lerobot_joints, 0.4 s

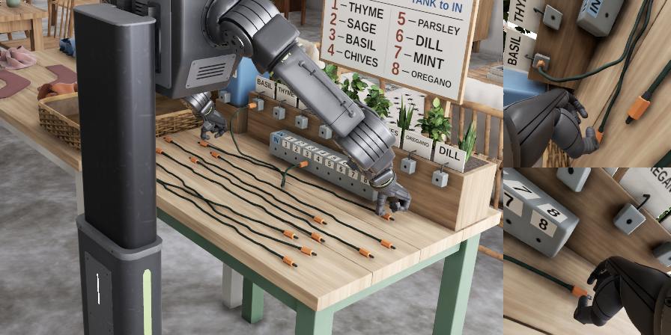R joints 31 45 -68 82 13 -41 75, 516 -259 13, 2 7 -100, 99 -17 0, 12, tips 14 22 90, 14 57 91, 6 36 62, -8 34 55, -18 33 50. L joints 39 61 -89 95 -1 -50 72, 448 382 32, 3 40 -92, -100 7 0, 9, tips 14 -24 91, 15 -55 92, 5 -36 63, -8 -33 56, -18 -32 50. Torso joints 893. Base. Camera -832 -1236 826, 61 68 -39, 75 -65 4
{"right_j1.pos": 30.8, "right_j2.pos": 44.6, "right_j3.pos": -67.7, "right_j4.pos": 82.1, "right_j5.pos": 12.7, "right_j6.pos": -41.0, "right_j7.pos": 74.6, "right_grip.pos": 15, "right_thumb_x.pos": 14.2, "right_thumb_y.pos": 21.9, "right_thumb_z.pos": 90.2, "right_index_x.pos": 14.3, "right_index_y.pos": 57.4, "right_index_z.pos": 91.2, "right_middle_x.pos": 5.5, "right_middle_y.pos": 36.1, "right_middle_z.pos": 61.9, "right_ring_x.pos": -8.1, "right_ring_y.pos": 33.9, "right_ring_z.pos": 54.6, "right_little_x.pos": -18.2, "right_little_y.pos": 32.6, "right_little_z.pos": 49.7, "left_j1.pos": 38.9, "left_j2.pos": 61.3, "left_j3.pos": -89.0, "left_j4.pos": 94.7, "left_j5.pos": -1.2, "left_j6.pos": -49.5, "left_j7.pos": 72.3, "left_grip.pos": 11, "left_thumb_x.pos": 14.2, "left_thumb_y.pos": -24.5, "left_thumb_z.pos": 90.6, "left_index_x.pos": 14.6, "left_index_y.pos": -54.8, "left_index_z.pos": 91.7, "left_middle_x.pos": 5.5, "left_middle_y.pos": -36.5, "left_middle_z.pos": 62.5, "left_ring_x.pos": -8.3, "left_ring_y.pos": -33.4, "left_ring_z.pos": 55.7, "left_little_x.pos": -17.9, "left_little_y.pos": -32.4, "left_little_z.pos": 49.7, "t1.pos": 892.8, "forward.pos": 0.0, "left.pos": 0.0, "turn_left.pos": 0.0}

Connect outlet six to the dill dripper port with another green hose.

{"right_j1.pos": 34.4, "right_j2.pos": 42.1, "right_j3.pos": -71.0, "right_j4.pos": 86.1, "right_j5.pos": 8.2, "right_j6.pos": -56.4, "right_j7.pos": 68.7, "right_grip.pos": 6, "right_thumb_x.pos": 14.7, "right_thumb_y.pos": 26.2, "right_thumb_z.pos": 89.0, "right_index_x.pos": 15.0, "right_index_y.pos": 52.5, "right_index_z.pos": 89.7, "right_middle_x.pos": 5.5, "right_middle_y.pos": 36.1, "right_middle_z.pos": 62.0, "right_ring_x.pos": -8.1, "right_ring_y.pos": 34.0, "right_ring_z.pos": 54.8, "right_little_x.pos": -17.6, "right_little_y.pos": 33.0, "right_little_z.pos": 48.9, "left_j1.pos": 38.9, "left_j2.pos": 61.3, "left_j3.pos": -89.0, "left_j4.pos": 94.7, "left_j5.pos": -1.1, "left_j6.pos": -49.5, "left_j7.pos": 72.2, "left_grip.pos": 11, "left_thumb_x.pos": 13.6, "left_thumb_y.pos": -23.6, "left_thumb_z.pos": 90.3, "left_index_x.pos": 13.9, "left_index_y.pos": -54.3, "left_index_z.pos": 91.6, "left_middle_x.pos": 5.5, "left_middle_y.pos": -36.4, "left_middle_z.pos": 62.9, "left_ring_x.pos": -8.4, "left_ring_y.pos": -33.4, "left_ring_z.pos": 55.7, "left_little_x.pos": -17.7, "left_little_y.pos": -32.4, "left_little_z.pos": 49.6, "t1.pos": 892.8, "forward.pos": 0.0, "left.pos": 0.0, "turn_left.pos": 0.0}
